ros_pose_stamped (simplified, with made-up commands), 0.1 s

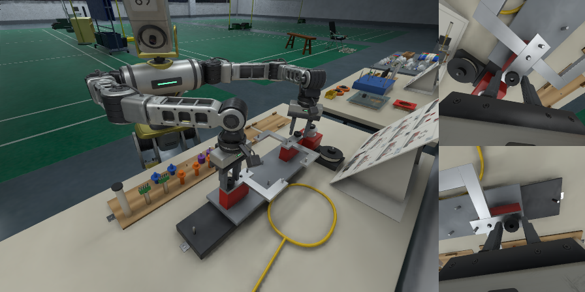R 538 38 148, 0 1 -100, 29 -96 -1, 40. L 438 405 149, 0 0 -100, -75 -66 0, 40. Base. Camera 879 -180 559, -72 38 -58, 47 88 1
right_pose: {position: {x: 0.5375, y: 0.0376, z: 0.1482}, orientation: {x: -0.989, y: -0.148, z: 0.002, w: 0.003}}
right_gripper: {position: 0.0402}
left_pose: {position: {x: 0.4382, y: 0.4049, z: 0.1494}, orientation: {x: 0.912, y: -0.410, z: -0.001, w: 0.001}}
left_gripper: {position: 0.0403}
base: {forward: 0.0000, left: 0.0000, turn_left: 0.000}

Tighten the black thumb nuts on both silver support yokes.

right_pose: {position: {x: 0.5377, y: 0.0379, z: 0.1481}, orientation: {x: -0.933, y: -0.361, z: 0.002, w: 0.002}}
left_pose: {position: {x: 0.4381, y: 0.4045, z: 0.1492}, orientation: {x: 0.982, y: -0.188, z: -0.001, w: 0.001}}
base: {forward: -0.0001, left: 0.0000, turn_left: 0.000}
